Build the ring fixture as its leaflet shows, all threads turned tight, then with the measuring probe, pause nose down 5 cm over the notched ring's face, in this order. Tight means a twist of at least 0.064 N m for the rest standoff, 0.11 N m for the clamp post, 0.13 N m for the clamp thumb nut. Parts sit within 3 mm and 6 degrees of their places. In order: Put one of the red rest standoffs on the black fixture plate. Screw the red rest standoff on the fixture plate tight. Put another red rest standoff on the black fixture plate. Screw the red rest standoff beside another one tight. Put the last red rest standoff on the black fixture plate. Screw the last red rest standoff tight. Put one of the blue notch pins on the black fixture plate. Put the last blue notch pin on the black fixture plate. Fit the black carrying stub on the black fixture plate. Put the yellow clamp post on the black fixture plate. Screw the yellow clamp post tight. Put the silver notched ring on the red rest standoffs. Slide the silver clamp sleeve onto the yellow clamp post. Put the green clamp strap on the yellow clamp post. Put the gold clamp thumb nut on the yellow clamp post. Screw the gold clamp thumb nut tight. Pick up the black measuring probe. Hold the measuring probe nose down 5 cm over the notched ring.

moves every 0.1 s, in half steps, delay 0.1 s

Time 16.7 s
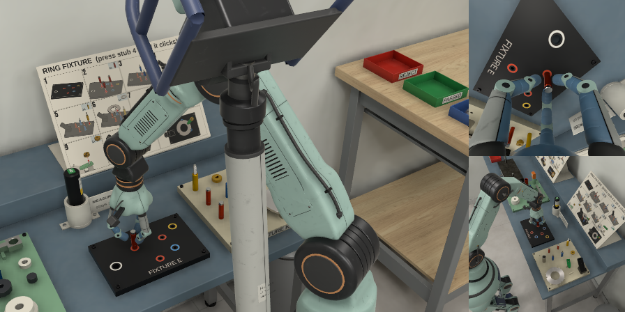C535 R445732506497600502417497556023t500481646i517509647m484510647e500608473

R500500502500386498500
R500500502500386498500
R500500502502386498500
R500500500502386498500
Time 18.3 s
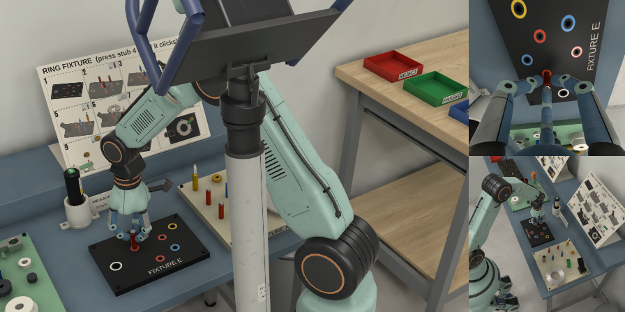C535 R445732506500600500485500401014t500484646i513508647m487507647e498610474

R500500500500512500500t500504500i495497500m505498500
R500500500500514500500t500504500i495497499m501500499
R500500500500524500500t500502499i495497497m505497497
R500502500500538500500t500508495i488493492m512492492
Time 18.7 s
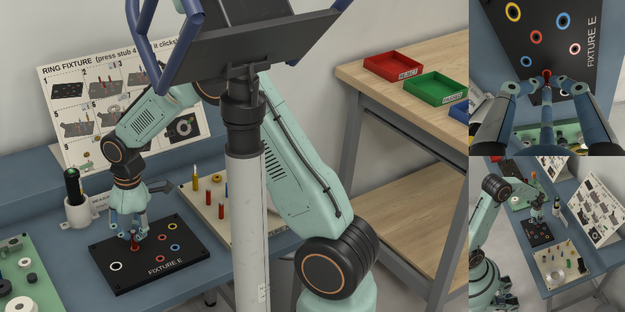C535 R445732506500600500473500404010t500487647i511506648m488507647e498610474

R500502500500560500500t500511494i484491490m516490490
R500500500500582500500
R500498500500598500500i484492490m516491490
R500500500500604500500t500512493i482491488m518490489
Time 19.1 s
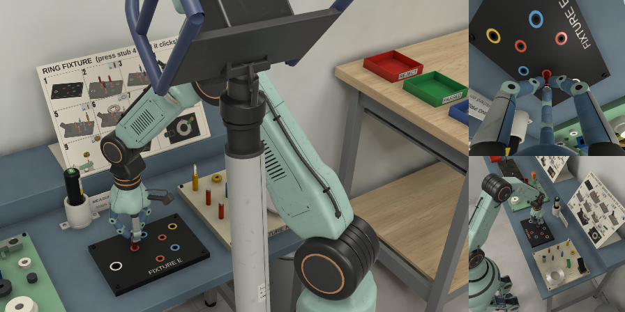C535 R445732506500600500424500434008t500488646i510505647m490506646e498610474

R500500500500606500500t500514493i480490487m519488488
R502498500500606500500t500514492i479489486m520488487
R502498500500606500500
R502500500498606500500
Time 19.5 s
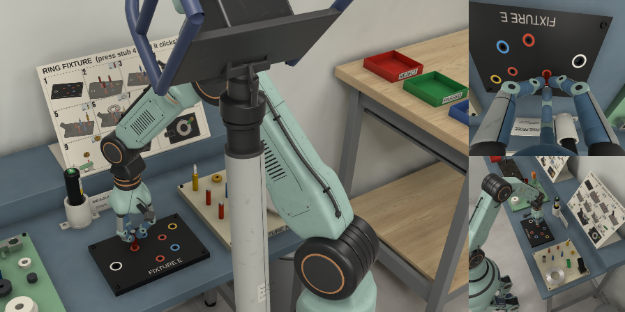C535 R445732506500600500400500509007t500488646i510505647m490506646e498609474

R502498500498606500500
R502498500500606500500
R502498500500606500500
R502498500500608500500
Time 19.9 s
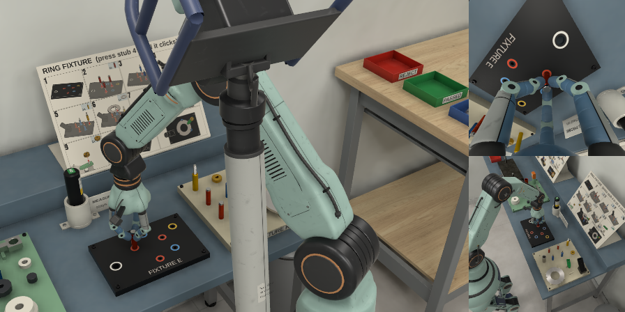C535 R445733506500600500438500579007t500488646i510505647m490506646e498610474

R502500500500606500500
R502500500500608500500
R502498500498606500500
R502498500498606500500i478490486m519488487
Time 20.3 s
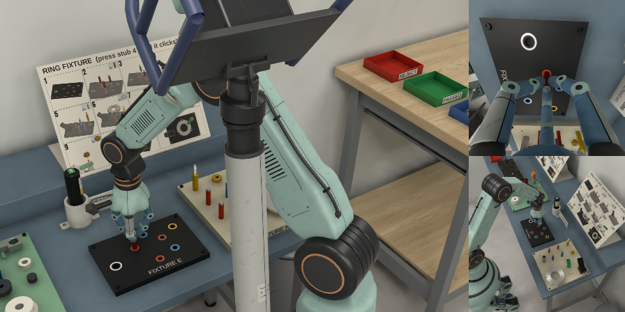C535 R445733507500600500504500600007t500488646i510505647m490506646e498610474

R500500500500606500500
R500498498500606500500
R502498498500608500500
R500500500500606500500
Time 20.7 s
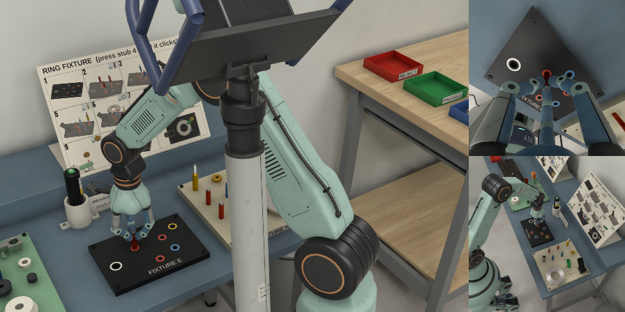C535 R445733507500600500582500558007t500488646i510505647m490506646e498610474

R500498500500606500500
R500498500500602500500
R500500500500590500500
R500498500500570500500
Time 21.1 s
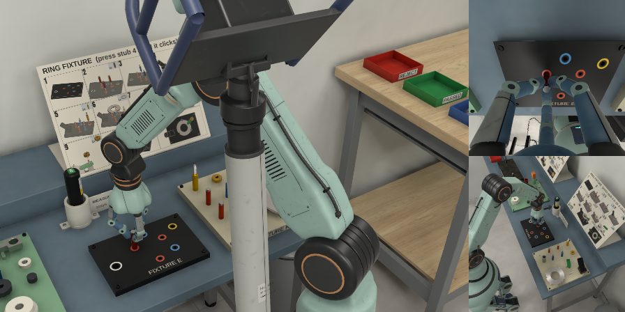C535 R445733507500600500599500487007t500488646i510505647m490506646e498610474

R500498500500538500500
R500498500500514500500
hold
hold
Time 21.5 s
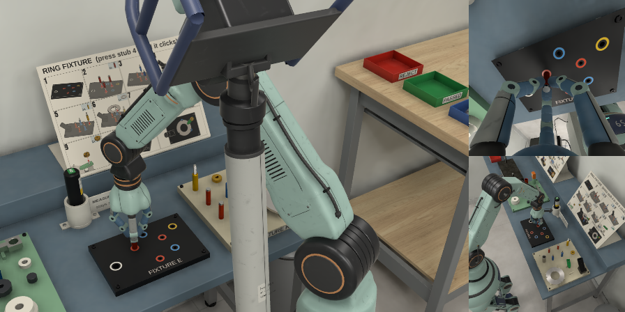C535 R445733507500600500595500469007t500488646i510505647m490506646e498610474

hold
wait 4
R500496500500494500500t500508496i489495494m510493494
R500496500500484500500t500499500i499500500m501500500
R500498500500464500500t500498500i502501500m498501500
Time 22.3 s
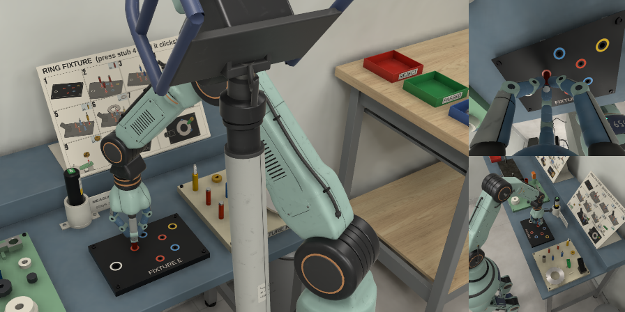C535 R445732507500600500597500475009t500487646i510506647m489506647e498610474

R500498500500442500500t500496500i504502500m497502500
R500500500500418500500t500494500i507503499m495504499
R500500500500396500500i506503499
R502500500500388500500t500498501i504502500
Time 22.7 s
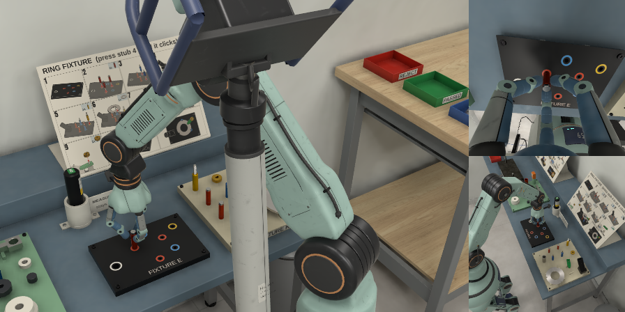C535 R445732507500600500594500533020t500481646i516508646m485509646e498610474

R500500500500384500500i501501500
R500500500500384500500
R500500500500384500500
R500500500500386500500
